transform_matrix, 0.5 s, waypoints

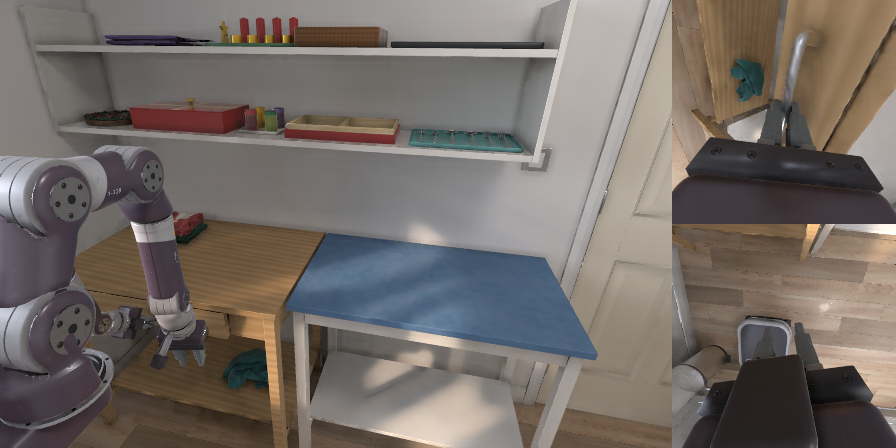R 366 -154 865, 23 8 -97, 27 -96 -1, 31. L 604 193 714, 79 -1 -62, 62 0 79, 12. Base. Camera -208 -639 1537, 88 21 -42, 23 -97 1
right matrix: 0.933 0.274 0.235 0.366 0.263 -0.962 0.078 -0.154 0.247 -0.011 -0.969 0.865; gripper: 0.031
left matrix: 0.006 0.617 0.787 0.604 1.000 -0.001 -0.006 0.193 -0.003 0.787 -0.617 0.714; gripper: 0.012
base: 0.000 0.000 0.000

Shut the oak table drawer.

right matrix: 0.933 0.275 0.235 0.366 0.263 -0.962 0.078 -0.154 0.247 -0.011 -0.969 0.865
left matrix: 0.004 0.606 0.795 0.629 1.000 0.000 -0.005 0.194 -0.003 0.795 -0.606 0.715; gripper: 0.000
